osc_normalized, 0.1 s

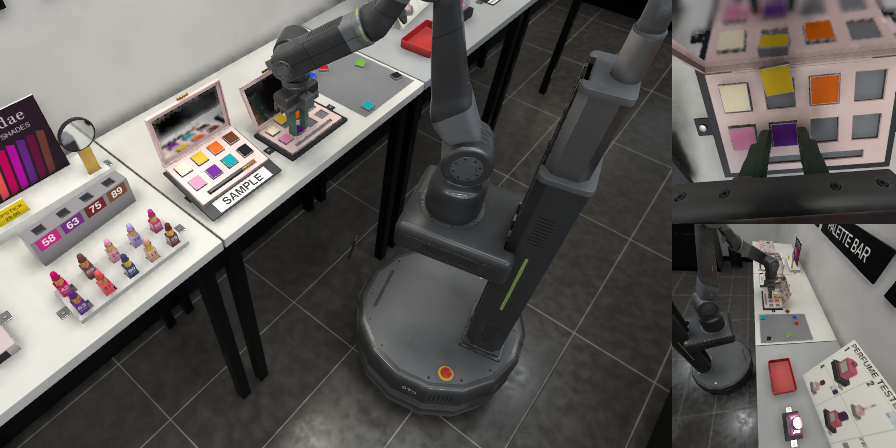R 483 54 887, 0 1 -100, -24 -97 -1, 30. Camera -49 921 1708, 28 -58 -77, -89 -45 1

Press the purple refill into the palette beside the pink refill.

[0.000, 0.000, 0.000, 0.000, 0.000, 0.000, 0.47]
